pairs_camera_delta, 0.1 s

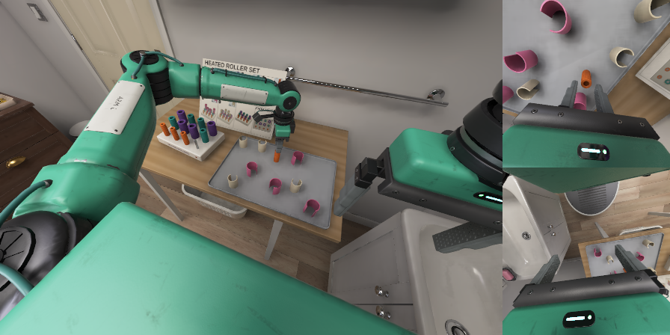R 179 71 215, -1 63 78, -92 -30 24, 110. L 109 -86 672, 0 63 77, 4 -77 63, 34. Camera 559, 0 -63 -77

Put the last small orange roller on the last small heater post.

R: position x=+0 y=+0 z=+0 | L: position x=+0 y=+6 z=+9
